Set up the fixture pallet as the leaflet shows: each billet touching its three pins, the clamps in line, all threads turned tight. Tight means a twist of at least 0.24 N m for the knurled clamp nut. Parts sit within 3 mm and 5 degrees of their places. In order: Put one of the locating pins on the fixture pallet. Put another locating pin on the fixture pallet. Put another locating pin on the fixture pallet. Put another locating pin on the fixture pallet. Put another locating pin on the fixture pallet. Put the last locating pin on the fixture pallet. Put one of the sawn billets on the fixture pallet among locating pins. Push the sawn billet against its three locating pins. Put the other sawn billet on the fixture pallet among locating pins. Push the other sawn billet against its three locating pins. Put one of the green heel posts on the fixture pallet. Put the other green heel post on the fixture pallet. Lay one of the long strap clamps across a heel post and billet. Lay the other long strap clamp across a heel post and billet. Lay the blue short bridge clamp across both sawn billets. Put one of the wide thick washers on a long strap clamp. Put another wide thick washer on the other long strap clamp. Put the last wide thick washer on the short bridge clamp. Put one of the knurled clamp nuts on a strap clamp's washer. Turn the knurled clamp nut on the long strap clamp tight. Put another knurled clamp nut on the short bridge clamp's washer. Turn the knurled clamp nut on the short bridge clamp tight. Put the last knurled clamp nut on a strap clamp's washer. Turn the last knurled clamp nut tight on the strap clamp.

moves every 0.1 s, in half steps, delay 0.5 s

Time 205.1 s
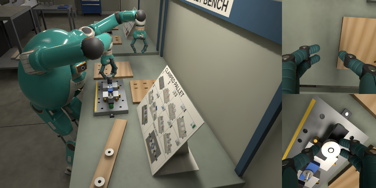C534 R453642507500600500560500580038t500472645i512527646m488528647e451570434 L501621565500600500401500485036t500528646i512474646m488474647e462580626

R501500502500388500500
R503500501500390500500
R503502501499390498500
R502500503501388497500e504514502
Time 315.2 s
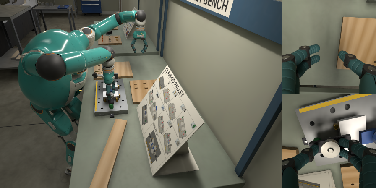C534 R462643456500600500480500598038t500472646i512527647m488527647e425572392 L501621565500600500401500485036t500528646i512474646m488474647e462581626

R501502502500390500500e506510501
R501500502499388498500
R499500503499396498500
R498500501500434500500
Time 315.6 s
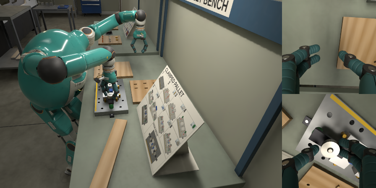C534 R462642456500600500420500560038t500472646i512527647m488527647e426574392 L501621565500600500401500485036t500528646i512474646m488474647e462581626

R500500500500476500500
R500500500500496500500
hold
Rt500505500i500496500m500496500
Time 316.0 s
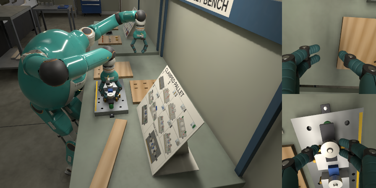C534 R462643456500600500401500483038t500472646i512527647m488527647e427576392 L501621565500600500401500485036t500528646i512474646m488474647e462581626

Ri500495500m500495500
Rt500505500i500495500m500495500
Rt500505500i500495500m500495500
Rt500500499i500495500m500499500
Rt500504499i500498499m500497499
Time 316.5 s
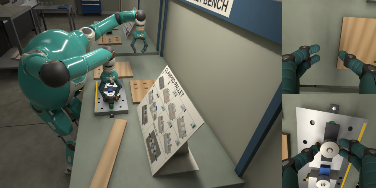C534 R462643457500600500407500464038t500472646i512527647m488527647e427578391 L501621565500600500401500485036t500528646i512474646m488474647e462581626

Rt500512496i500493497m500492497
Rt500519493i500488495m500486495
R500500500500508500500t500520492i500486495m500485495
R500500500500548500500e498492501
